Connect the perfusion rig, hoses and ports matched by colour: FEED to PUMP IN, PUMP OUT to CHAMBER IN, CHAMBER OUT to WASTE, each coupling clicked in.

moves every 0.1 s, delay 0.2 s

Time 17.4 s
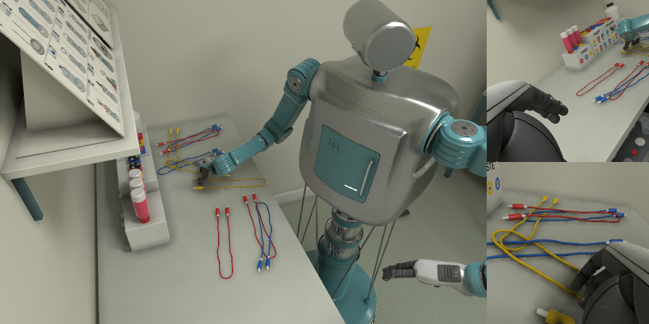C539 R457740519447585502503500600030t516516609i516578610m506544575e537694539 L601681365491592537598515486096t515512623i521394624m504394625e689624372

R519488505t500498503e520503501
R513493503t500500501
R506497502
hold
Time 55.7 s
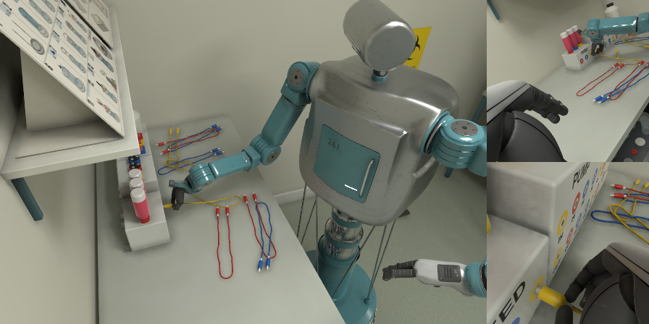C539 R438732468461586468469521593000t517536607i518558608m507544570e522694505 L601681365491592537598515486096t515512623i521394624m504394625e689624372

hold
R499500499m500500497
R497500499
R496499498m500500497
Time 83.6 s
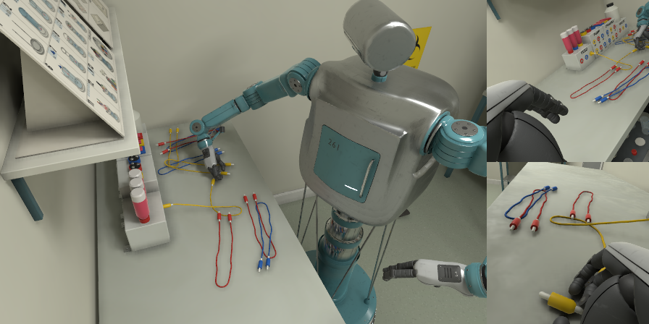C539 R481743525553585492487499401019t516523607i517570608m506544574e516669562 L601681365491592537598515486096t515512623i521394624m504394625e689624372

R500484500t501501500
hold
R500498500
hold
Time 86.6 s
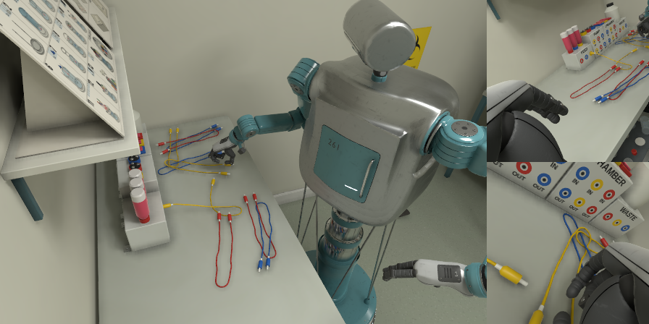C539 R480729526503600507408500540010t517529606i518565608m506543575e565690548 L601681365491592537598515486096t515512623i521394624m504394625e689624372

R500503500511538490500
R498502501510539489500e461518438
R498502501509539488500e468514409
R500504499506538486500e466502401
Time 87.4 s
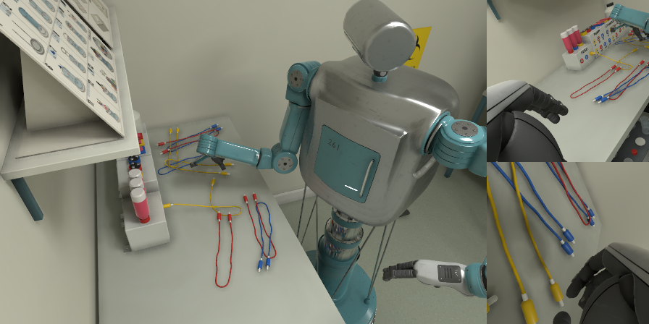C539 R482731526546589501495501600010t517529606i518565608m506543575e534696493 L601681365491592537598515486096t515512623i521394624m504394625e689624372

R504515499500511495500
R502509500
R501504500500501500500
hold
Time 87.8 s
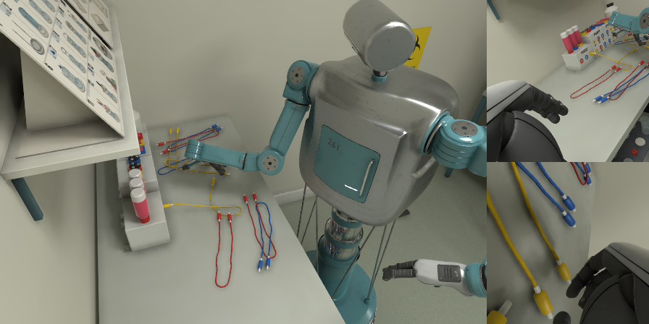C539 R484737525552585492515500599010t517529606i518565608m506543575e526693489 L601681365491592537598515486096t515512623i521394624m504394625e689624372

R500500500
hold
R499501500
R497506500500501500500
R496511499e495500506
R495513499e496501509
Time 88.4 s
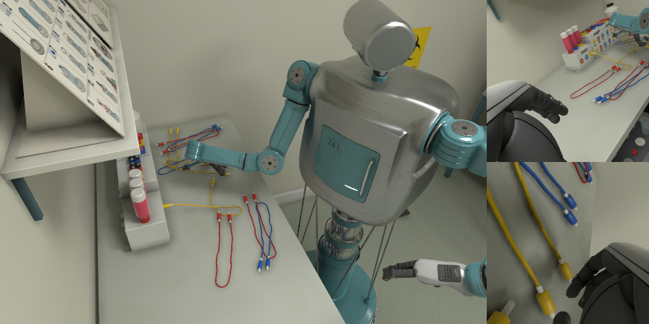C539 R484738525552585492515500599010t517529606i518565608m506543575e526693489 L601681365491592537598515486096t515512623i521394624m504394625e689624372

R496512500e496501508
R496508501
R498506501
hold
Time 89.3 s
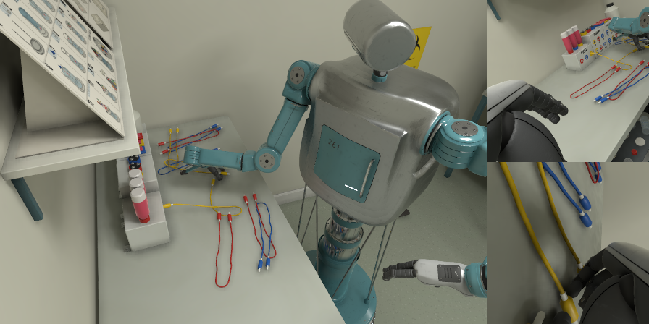C539 R482743525552585491516500599010t517529606i518565608m506543575e524693492 L601681365491592537598515486096t515512623i521394624m504394625e689624372

Ri500495500
Rt500502500i500495500
Rt500499500i500500501
Rt501501498i501497498m500500499
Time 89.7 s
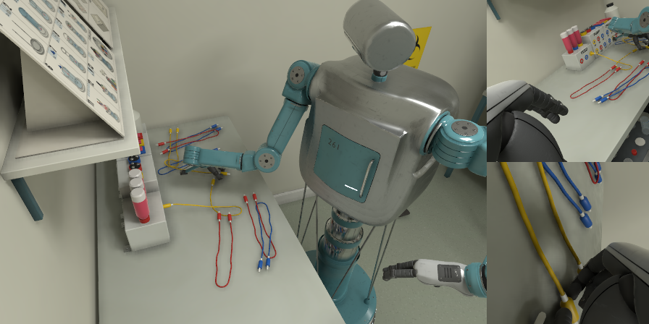C539 R481743525552585492516500599004t517533606i518561607m506543575e524693492 L601681365491592537598515486096t515512623i521394624m504394625e689624372

R500500500t501506496i501494496m500500497
R500495500t501510495i502491495
R500488500t501507497i501493497m500500497
R500483500t501505498i501494498m500500497e500498493
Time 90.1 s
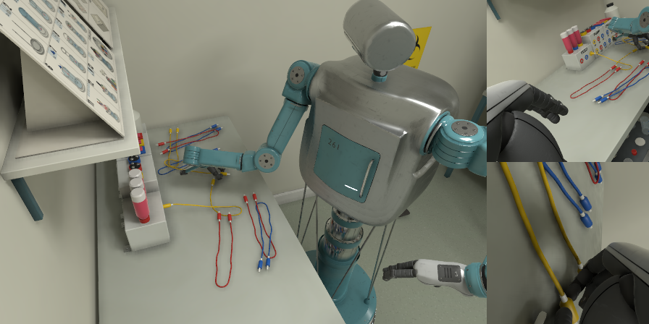C539 R481743525552585491516500599002t518534605i518559607m506543573e524693492 L601681365491592537598515486096t515512623i521394624m504394625e689624372

R500481500t500504499i500495499m500500497e498496489
R500487500m500500497
Rm500500497
Rm500500497
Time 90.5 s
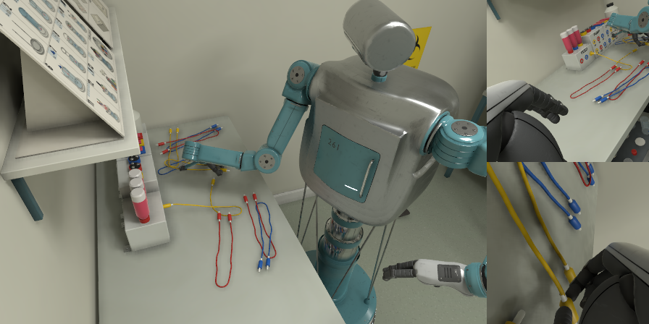C539 R481737525552585491516500599002t518534606i518558608m507543569e524692489 L601681365491592537598515486096t515512623i521394624m504394625e689624372

hold
Ri501496497m500500497
R499499499500497500500t501506497i502493496m500501498
R497498496500491500500t501508496i502492495m500501498e507504503
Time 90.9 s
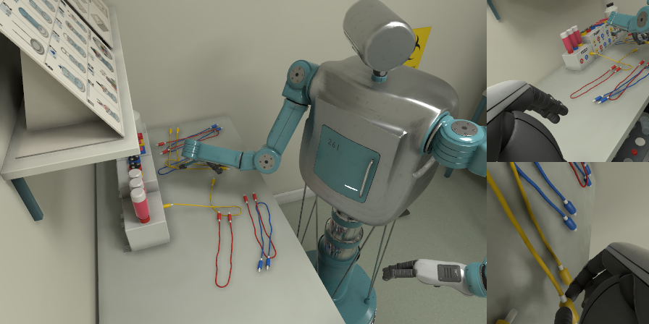C539 R481736525552585491516500599002t518534606i518558608m507544565e523692489 L601681365491592537598515486096t515512623i521394624m504394625e689624372

R493495493500482501500t501509496i502491495e514508508
R490492489501471501500m500501499e521512515
R487491486501464501500e524514524
R487491485500460501500t501510496i501490495e524513525
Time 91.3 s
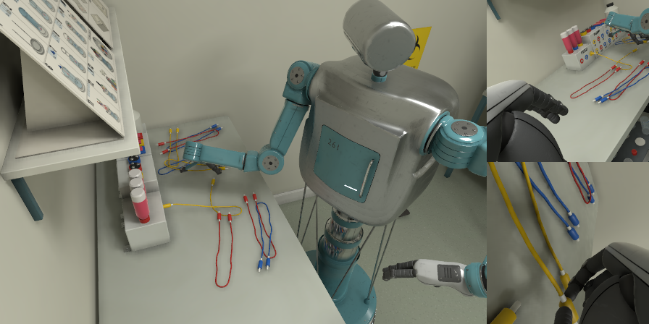C539 R479734523552585501497500600002t518534606i520558608m507545563e526693490 L601681365491592537598515486096t515512623i521394624m504394625e689624372

R486490485499459501500t501512494i501488493e524510521
R486490484499458501500t501513493i501486492
R485489484500458501500t502515492i502484490
R485489485499458502500t502517490i502483488
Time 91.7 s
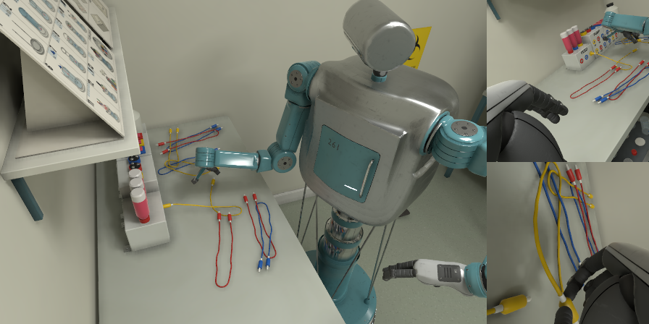C539 R472730517539586533437499577002t517535606i520558608m507545563e539699501 L601681365491592537598515486096t515512623i521394624m504394625e689624372

R485489485499459502500t503519489i503481487e517504532
R485490485499459501500i504482487e511501540
R485492485499458501500e507499542
R485494485498458501500e505496543
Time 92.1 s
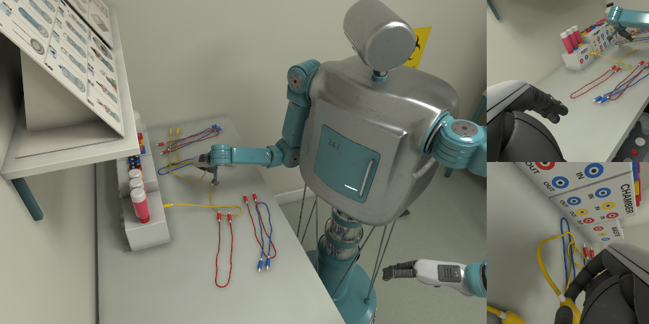C539 R466726512515587548406498534001t518535606i519557608m507545563e545701509 L601681365491592537598515486096t515512623i521394624m504394625e689624372

R484496484498458500500
R483499484498459500500
R483502484498459500500
R483503484497458500500
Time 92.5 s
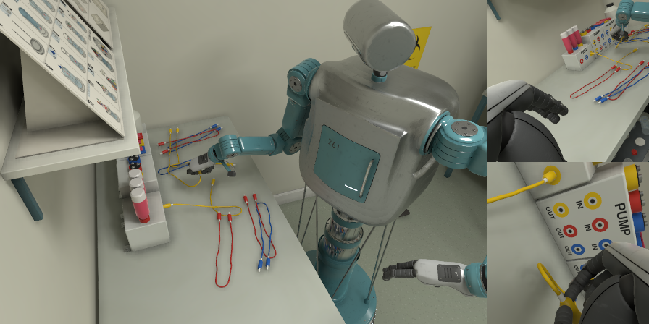C539 R457724504482587545406497467001t518535606i519557608m507545563e546698532 L601681365491592537598515486096t515512623i521394624m504394625e689624372

R482503484497458500500
R482504485498458500500
R483504485498459499500
R483503485498462499500
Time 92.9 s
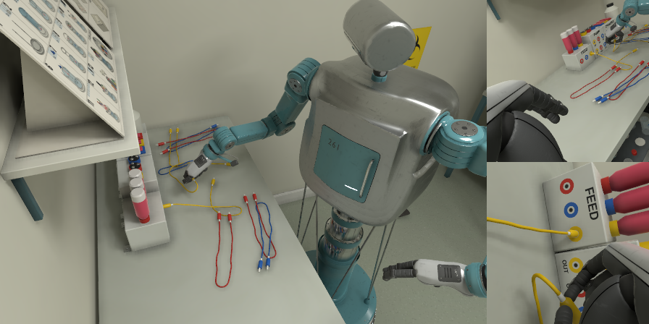C539 R451725497462588528436496424001t518535606i519557608m507545563e539691547 L601681365491592537598515486096t515512623i521394624m504394625e689624372

R483502486498464499500
R483503490498468498500e452457509
R482504493499471498500e466480492
R481506492499472499500e475501478
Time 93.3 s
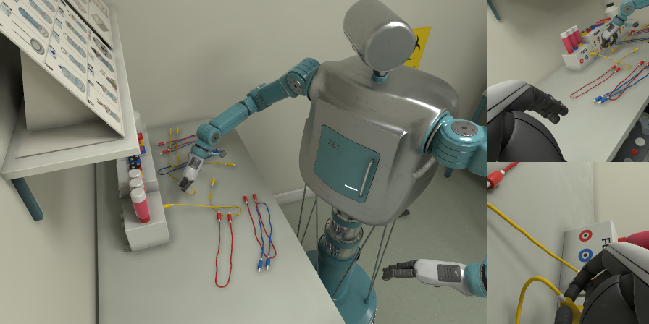C539 R444727488455589500491496401001t518535606i519557608m507545563e515668562 L601681365491592537598515486096t515512623i521394624m504394625e689624372

R479511491499473500500
R481514491498478500500
R486512493499486500500
R492507496500494500500
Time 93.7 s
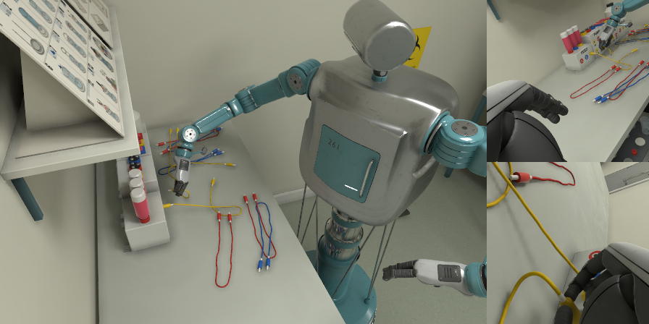C539 R436732484459590483527494404001t518535606i519557608m507545563e506671550 L601681365491592537598515486096t515512623i521394624m504394625e689624372

R496503499t502515492i503484489m500500499
Rt501511495i502488492
Rt501507497i502491494
hold
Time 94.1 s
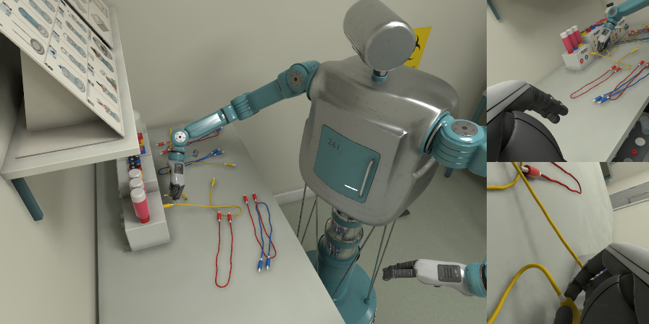C539 R434733483460590481532494405001t518535606i520557608m507545562e503672545 L601681365491592537598515486096t515512623i521394624m504394625e689624372

R500500500
hold
hold
R499500500500503500500
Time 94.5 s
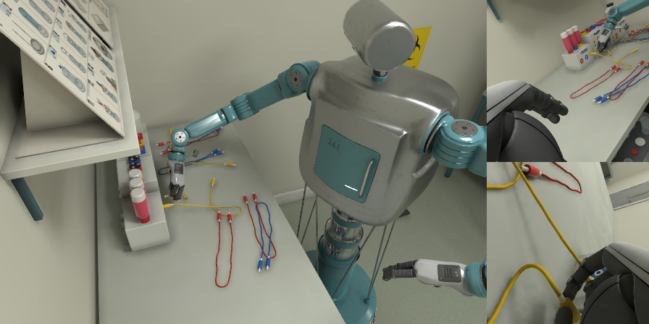C539 R434733483460590481532494405002t517534606i520557608m507545562e503672545 L601681365491592537598515486096t515512623i521394624m504394625e689624372

R498500499500506499500
R497500500500508499500
R497500500500509499500
R498500500500506500500
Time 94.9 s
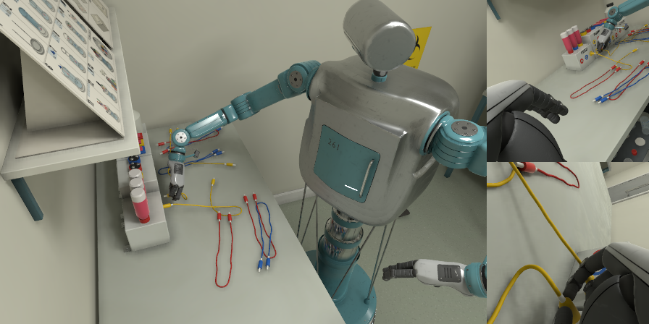C539 R433734483460590484525494403002t518534606i520557608m507545562e504672546 L601681365491592537598515486096t515512623i521394624m504394625e689624372

R499500499
hold
hold
hold
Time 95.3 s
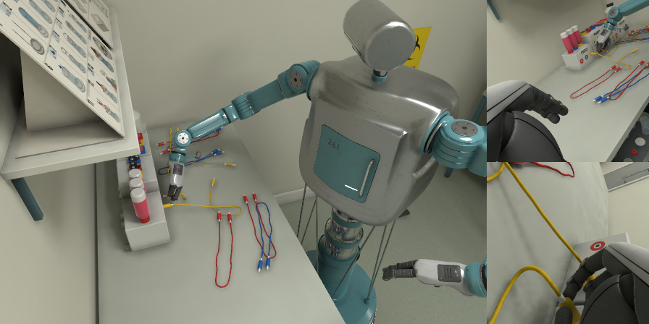C539 R433734483459590486520494402002t518534606i520557608m507545562e504672547 L601681365491592537598515486096t515512623i521394624m504394625e689624372

hold
R500500500500500499500
R499500500501496496500
R498500500502491494500t503508497m500500501
R497499499
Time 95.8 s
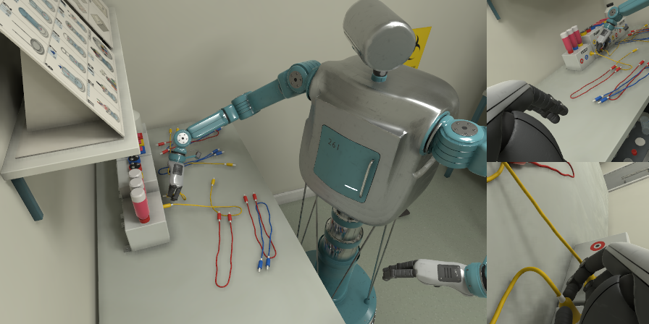C539 R433734483461591486522494403002t518534606i520557608m507545562e503672545 L601681365491592537598515486096t515512623i521394624m504394625e689624372

R498500499501497498500
hold
R500500500500500500500
hold
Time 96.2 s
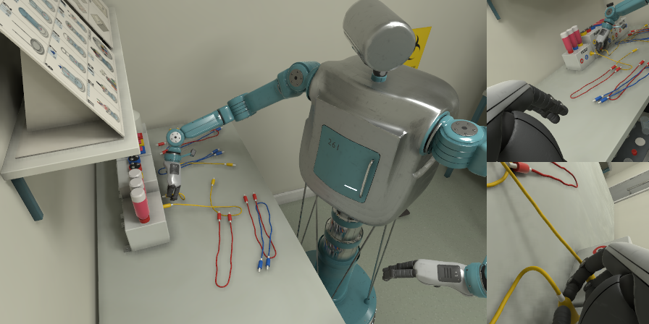C539 R432734483466593485528494404002t519534606i520557608m507545563e500671542 L601681365491592537598515486096t515512623i521394624m504394625e689624372

hold
hold
R500500500500493501500
R500500500499488501500
R499500499499491501500
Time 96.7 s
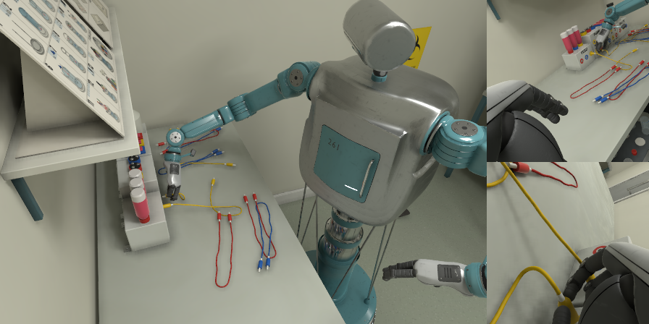C539 R432734483466593484529494404002t519534606i520557608m507545563e500671541 L601681365491592537598515486096t515512623i521394624m504394625e689624372

hold
hold
hold
hold
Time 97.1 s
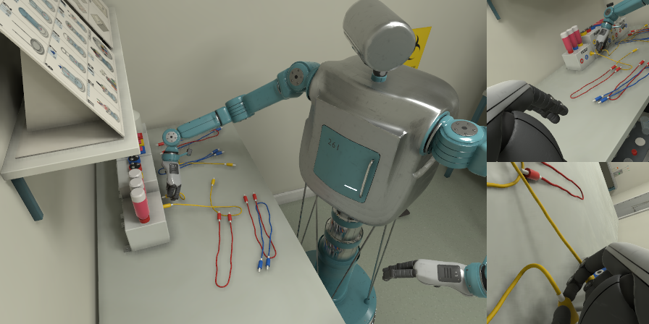C539 R432734482466592480539494408002t520534606i520557608m507545563e499671539 L601681365491592537598515486096t515512623i521394624m504394625e689624372

R499499499
R497499499
R496500499
R495500498
R495500498
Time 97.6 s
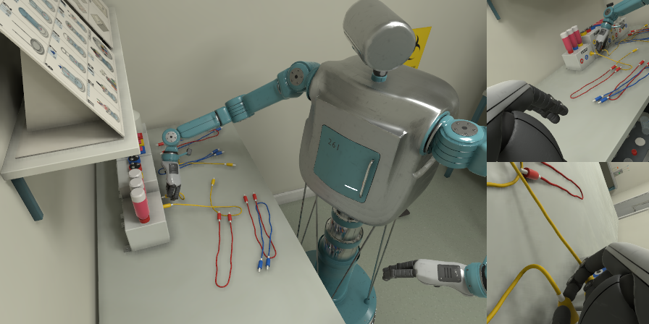C539 R431733482466592480538494408002t520534606i520557608m507545563e498671538 L601681365491592537598515486096t515512623i521394624m504394625e689624372

hold
R498499499t500511496i500489493
Rt500513495i501488492
Rt501515493i503486491
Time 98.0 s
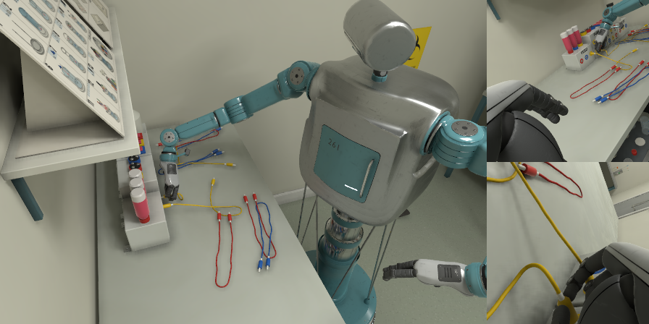C539 R430733482467592480539494408002t520534606i520557607m507545563e497671536 L601681365491592537598515486096t515512623i521394624m504394625e689624372

Rt501516491i504484489
R498500501500500501500t501520489i505481487
R497500502499498502500t502528481i507475479
R497501502499497503500t502528480i507475478
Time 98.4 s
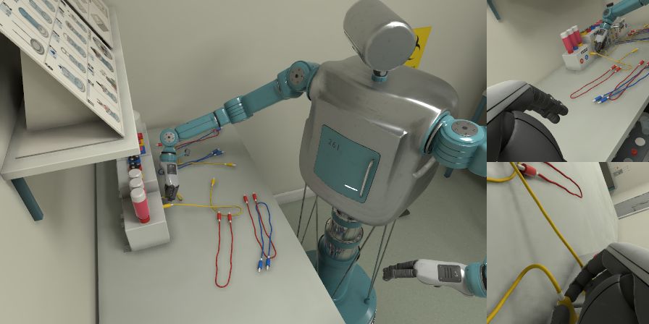C539 R430733481467592480539494408002t521534607i518557607m507545563e497671536 L601681365491592537598515486096t515512623i521394624m504394625e689624372

R495500502499498503500t502529479i507473477
R493499501t501528479
R492498501
Ri507473476
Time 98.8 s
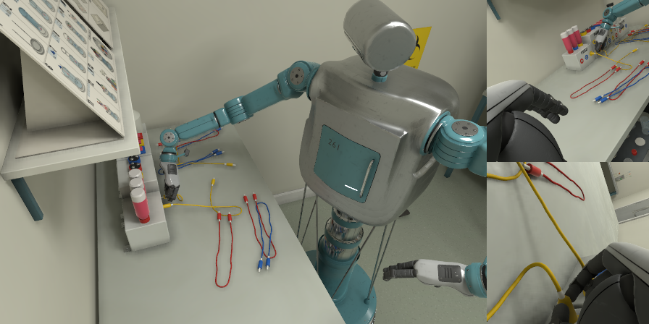C539 R430734481464591477542494410001t522536607i518558608m507545563e497671535 L601681365491592537598515486096t515512623i521394624m504394625e689624372

hold
hold
R492499501500498501500
R489498501499496502500
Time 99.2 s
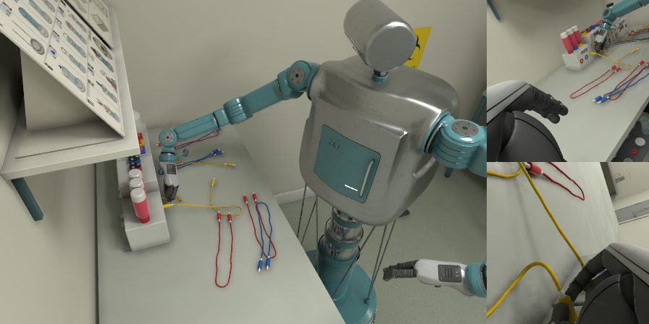C539 R429733481465591477542494410001t522536607i518558608m507545563e497671535 L601681365491592537598515486096t515512623i521394624m504394625e689624372

R487497500
R486496499
R486496499500501501500t499526479i507472478
R487497499
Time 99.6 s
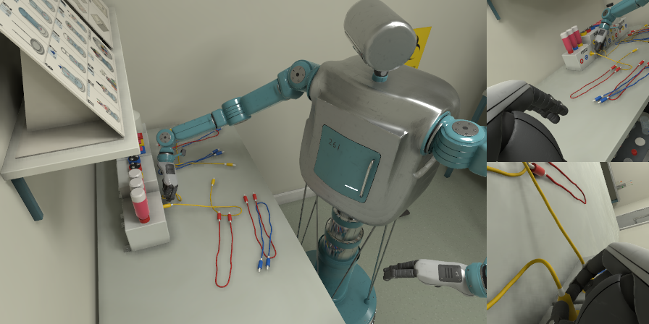C539 R428733481465590475547494412000t523537606i518559608m507545563e494670530 L601681365491592537598515486096t515512623i521394624m504394625e689624372

hold
hold
R493498501
R497499502
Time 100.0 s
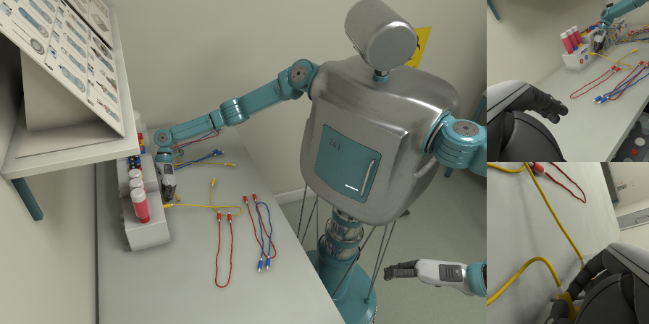C539 R427733481466591475547494412000t525538606i518559608m507545563e493669529 L601681365491592537598515486096t515512623i521394624m504394625e689624372

R499500502
R501500502500501500500
R501500502
hold
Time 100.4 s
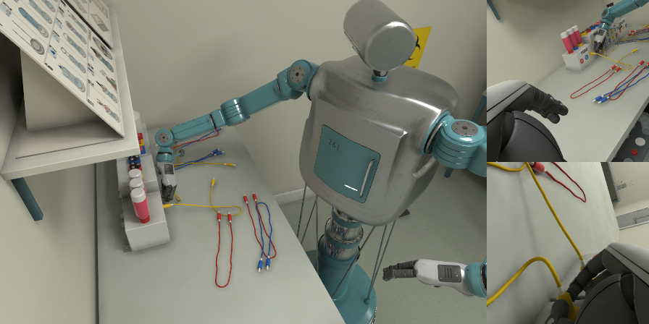C539 R427733481464590475547494412000t524538606i518559608m507545563e494670531 L601681365491592537598515486096t515512623i521394624m504394625e689624372

hold
R499500501t499515490i504483490
R497500501t500500499i500499500
Rt500499500i500501500
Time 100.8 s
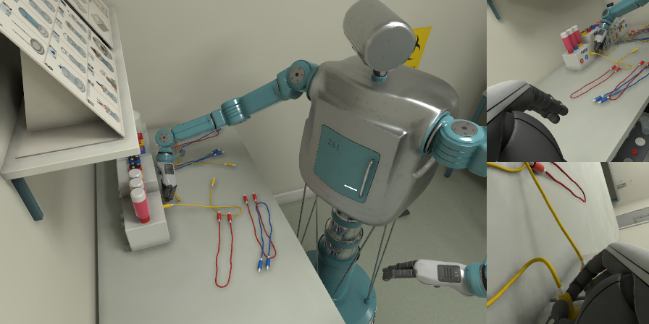C539 R427733481464590475546494412000t524538606i518559609m507545563e494670531 L601681365491592537598515486096t515512623i521394624m504394625e689624372

R499500501t500498500i500501500
R503497503t500498500i500501499
R509493504501500499500t500497500i500502499
R516487507503499495500t497493500i499506499m500499504
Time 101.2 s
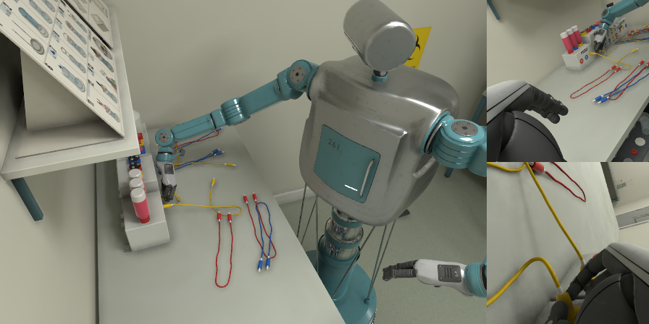C539 R427733481464590475546494411003t524535606i518561609m507545563e495670532 L601681365491592537598515486096t515512623i521394624m504394625e689624372

R522482509506498489500t496494500i500504499m500499506
R530481516511497480500t495496500m500500506
R537484524516496473500m500500506
R542486532519495469500t498500500i500499500m500499505e490482504
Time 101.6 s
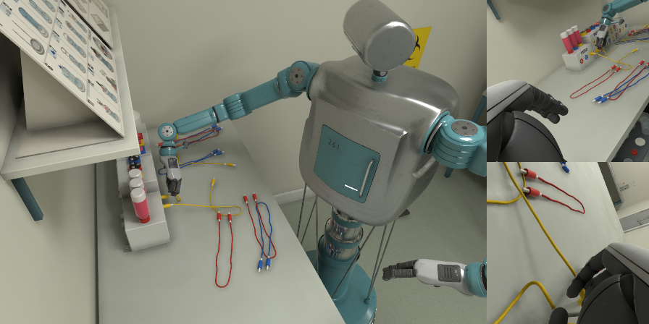C539 R437727486479596484547495412011t520529606i518566608m507544568e496667540 L601681365491592537598515486096t515512623i521394624m504394625e689624372

R546487538521495467500m500499504
R547488539521496467500t499500500
R544490536520497470500
R534492528515498477500
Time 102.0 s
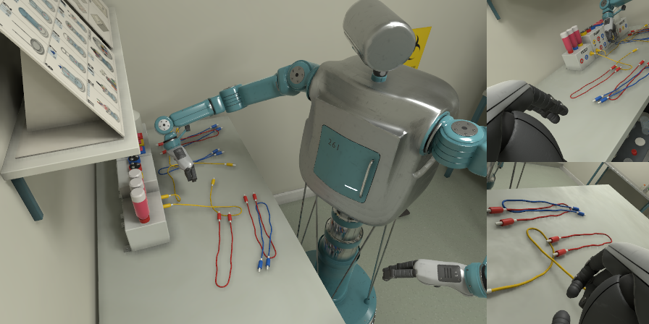C539 R457721502523597512552499414010t518529606i518565608m507543574e493661542 L601681365491592537598515486096t515512623i521394624m504394625e689624372

R523495519510498484500
R512498510505499492500
R504499503502499497500
hold
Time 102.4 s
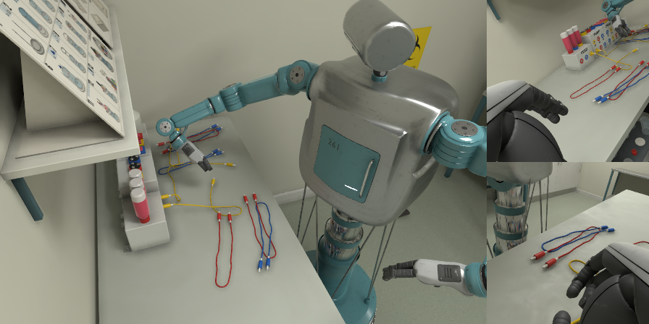C539 R468719511544585528554500416010t518529606i518565608m507543574e493661543 L601681365491592537598515486096t515512623i521394624m504394625e689624372

R500500499
hold
B499497500
B494487500
B488474501
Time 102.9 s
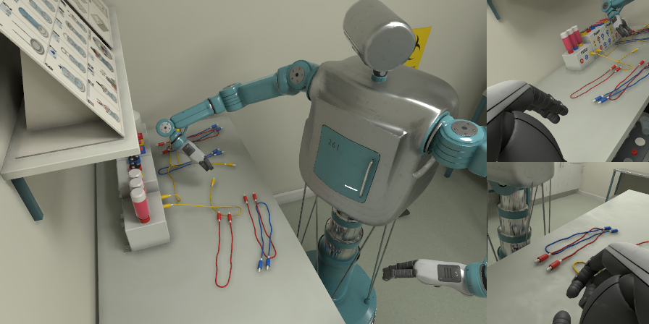C539 R468718511544585528554500416010t518529606i518565608m507543574e493661543 L601681365491592537598515486096t515512623i521394624m504394625e689624373

B483461501
B480452501
B477447501
B477447501
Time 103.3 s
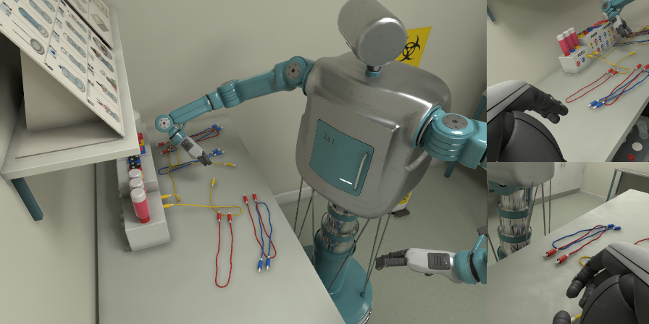C539 R465718521544585529554500416010t518529606i518565608m507543574e489661552 L598681375491592537598515486096t515512623i521394624m504394625e686624383

B478450501
B481457501
B486468500
B492481500
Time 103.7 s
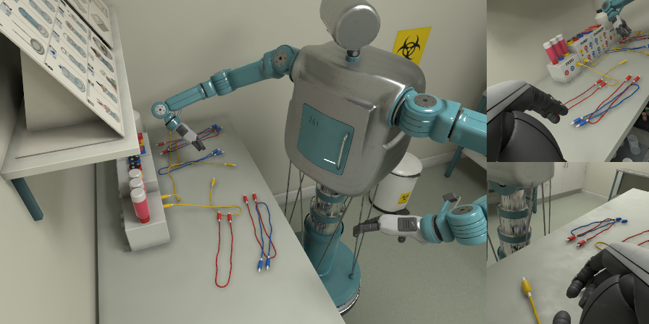C539 R456719547544585528555500416010t518529606i518565608m507543574e480661581 L589681402491593537598515487096t515512623i521394624m504394625e677624412

hold
hold
hold
hold
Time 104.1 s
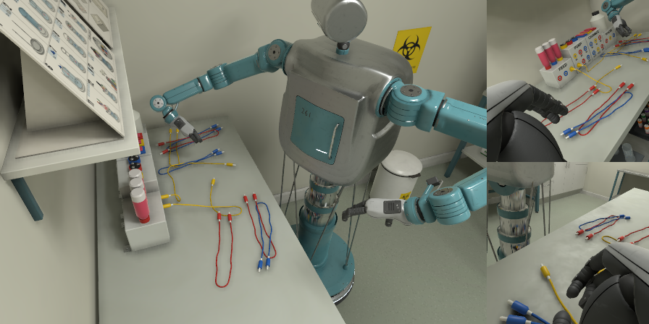C539 R454719555544585528555500416010t518529606i518565608m507543574e478661586 L587681409491593537598515487096t515512623i521394624m504394625e676624417

hold
hold
hold
hold
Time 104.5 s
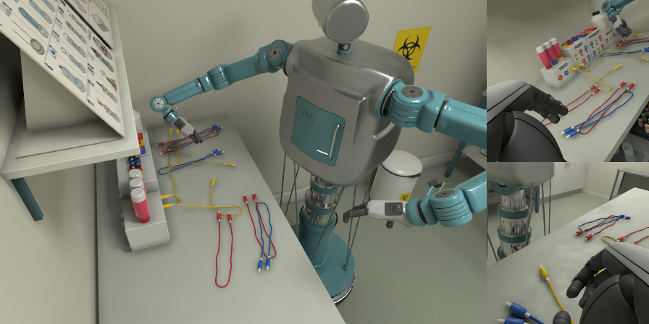C539 R454719554544585529555500416010t518529606i518565608m507543574e478661585 L587681408491592537598515487096t515512623i521394624m504394625e676624416

hold
R506506508500496500500t499496500i499504500
R512514516500491500500t499490501i499509500e503497508
R516525523500487500500t498486503i498514502e504499507
